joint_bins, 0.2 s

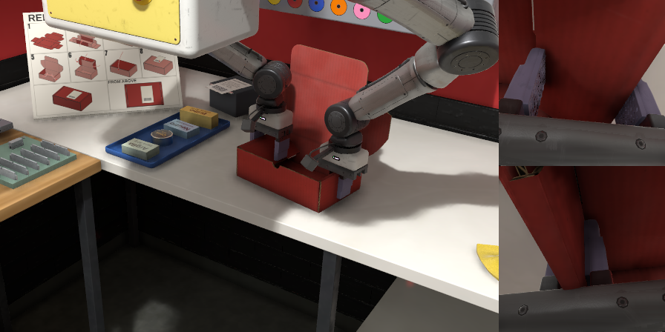R joints 62 31 -120 91 57 -50 89, 402 -177 26, 0 0 -100, 17 99 0, 9. L joints 58 15 -106 81 60 -64 68, 435 28 56, 0 1 -100, 17 99 1, 63. Torso joints 572. Camera -758 -671 701, 76 48 -45, 54 -84 3

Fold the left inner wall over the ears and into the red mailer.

128 128 128 128 128 128 128 1 128 122 122 121 123 117 132 62 128
